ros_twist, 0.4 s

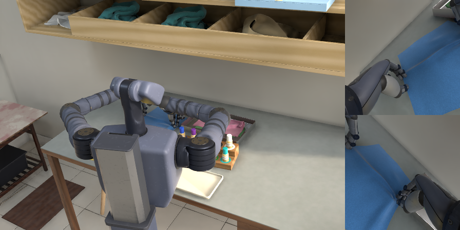R 631 48 16, 2 0 -100, 99 -15 2, 0, tips 16 33 123, 23 44 123, 6 43 123, -10 43 56, -22 42 51. L 690 263 20, 1 0 -100, -93 36 -1, 18, tips 16 -31 124, 24 -65 126, 7 -63 125, -10 -41 62, -21 -40 56. Base. Camera -1021 -513 1128, 81 28 -52, 27 -96 -10

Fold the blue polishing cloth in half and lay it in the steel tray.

right_twist: {linear: {x: 0.000, y: 0.000, z: 0.000}, angular: {x: 0.00, y: 0.00, z: 0.00}}
right_gripper: {position: 0.000}
right_thumb: {thumb_x: 0.000, thumb_y: 0.000, thumb_z: 0.000}
right_index: {index_x: 0.000, index_y: 0.000, index_z: 0.000}
right_middle: {middle_x: 0.000, middle_y: 0.000, middle_z: 0.000}
right_ring: {ring_x: 0.000, ring_y: 0.000, ring_z: 0.000}
right_little: {little_x: 0.000, little_y: 0.000, little_z: 0.000}
left_twist: {linear: {x: 0.009, y: -0.013, z: 0.002}, angular: {x: 0.00, y: 0.03, z: -0.02}}
left_gripper: {position: 0.044}
left_thumb: {thumb_x: 0.001, thumb_y: 0.000, thumb_z: -0.003}
left_index: {index_x: -0.001, index_y: -0.001, index_z: -0.002}
left_middle: {middle_x: -0.006, middle_y: -0.005, middle_z: -0.001}
left_ring: {ring_x: 0.000, ring_y: -0.001, ring_z: 0.005}
left_little: {little_x: -0.001, little_y: 0.002, little_z: 0.002}
cmd_vel: {linear: {x: 0.000, y: 0.000}, angular: {z: 0.000}}
